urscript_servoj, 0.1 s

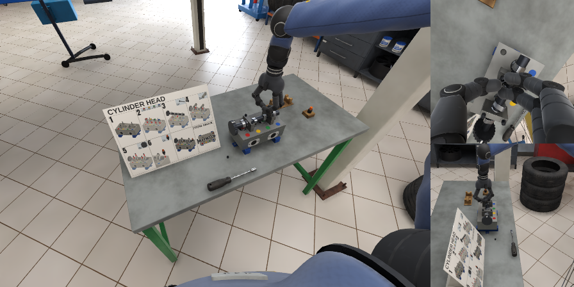R joints 112 49 -123 101 -72 10 -76, 770 -391 974, 0 0 -100, -82 -57 0, 0, tips 0 -12 159, 15 12 161, -15 3 157. Torso joints 728. Base. Head -12 49. Camera 133 -24 1540, 64 -13 -76, -21 -98 0
servoj([1.9477, 0.8603, -2.1391, 1.7566, -1.2541, 0.1810, -1.3217])
rq_move(255)
set_thumb([0.000, -0.012, 0.159])
set_index([0.015, 0.012, 0.161])
set_middle([-0.015, 0.003, 0.157])
set_torso([0.728])
set_base([0.000, 0.000, 0.0000])
set_head([-0.2088, 0.8546])

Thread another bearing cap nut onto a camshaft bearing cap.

servoj([1.9206, 0.8613, -2.1002, 1.7439, -1.2765, 0.1716, -0.8935])
set_thumb([0.000, -0.006, 0.155])
set_index([0.015, 0.001, 0.155])
set_middle([-0.015, 0.002, 0.156])
set_base([0.000, 0.000, -0.0002])
